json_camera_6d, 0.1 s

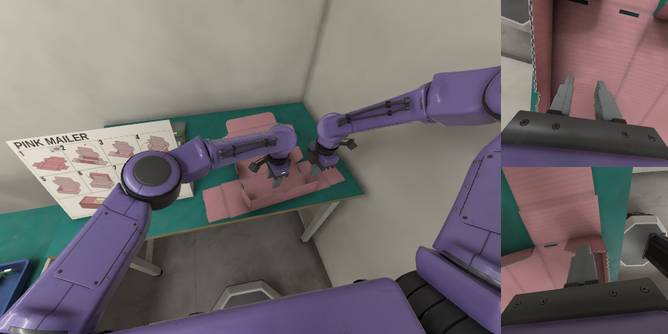R 238 20 675, 1 63 78, 32 73 -60, 0. L 87 48 679, 0 62 79, -32 -74 58, 35. Base. Head -9 52. Camera 1422, 0 -62 -78
{"right": {"position": [0.238, 0.020, 0.675], "rotation": [0.947, -0.253, 0.199, 0.322, 0.734, -0.598], "gripper": 0.000}, "left": {"position": [0.087, 0.048, 0.679], "rotation": [-0.946, 0.256, -0.197, -0.323, -0.744, 0.585], "gripper": 0.035}, "base": [0.000, 0.000, 0.000], "head": [-0.160, 0.902]}

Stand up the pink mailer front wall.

{"right": {"position": [0.238, 0.021, 0.682], "rotation": [0.947, -0.251, 0.200, 0.321, 0.742, -0.588], "gripper": 0.000}, "left": {"position": [0.088, 0.050, 0.630], "rotation": [-0.946, 0.254, -0.201, -0.324, -0.740, 0.589], "gripper": 0.035}, "base": [0.000, 0.000, 0.000], "head": [-0.160, 0.902]}
